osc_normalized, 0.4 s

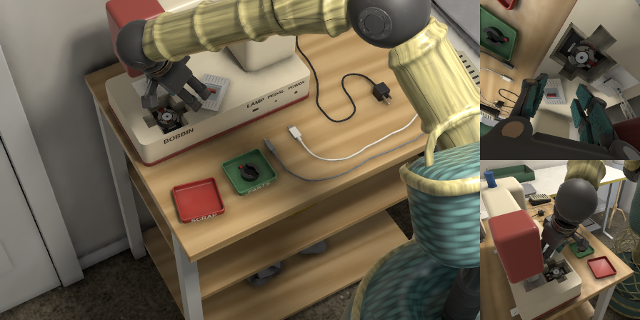R 761 115 121, 16 -40 -90, 93 37 0, 54. Camera -255 462 1351, 54 -24 -81, -43 -90 -1

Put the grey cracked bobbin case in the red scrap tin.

[0.003, 0.230, -0.052, -0.096, -0.013, -0.398, 0.23]
